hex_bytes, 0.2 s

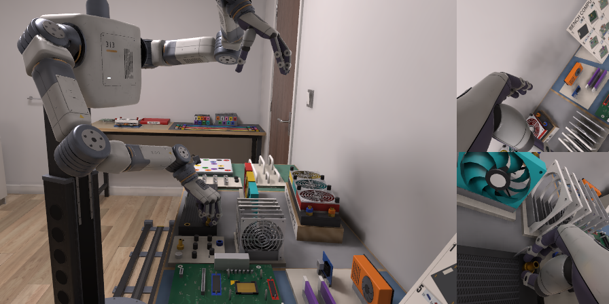R -47 453 1000, 3 100 -1, 91 -3 -41, 12, tips 15 33 124, 23 60 125, 6 61 126, -10 40 64, -21 39 58. L 82 -16 882, 0 100 0, -92 0 39, 96, tips 15 12 123, 21 -106 124, 4 -106 125, -13 -107 122, -28 -104 102. Base. Camera 1299, 1 22 97, 100 -3 0

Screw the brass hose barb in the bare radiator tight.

8007FD8048007FC8D4FFF80E8547D07F97D07EC8027C87E38008007EB80C8007ED800800800800800800000800800800800800800800800800800800800800800800800800800
